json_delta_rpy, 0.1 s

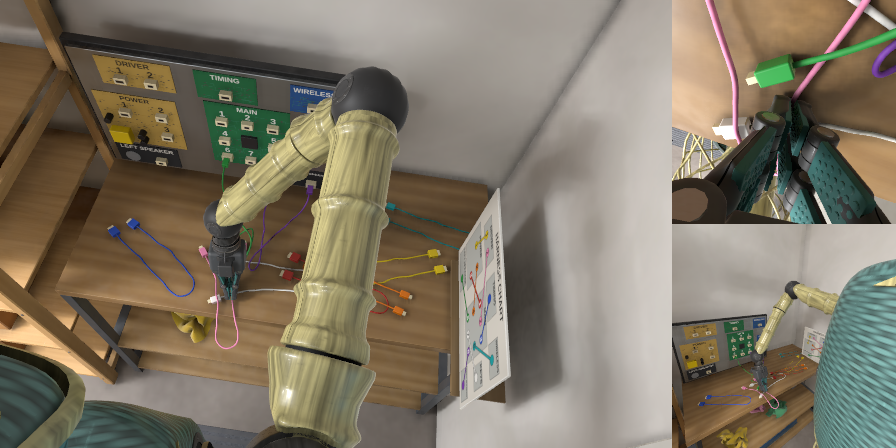R 567 -154 785, -29 5 -96, -19 -98 0, 3. Camera 33 -214 1954, 49 -17 -85, -21 -98 8

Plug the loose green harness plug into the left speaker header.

{"arm": {"position": {"x": -0.8, "y": 0.1, "z": 7.7}, "grip": 0.00}}
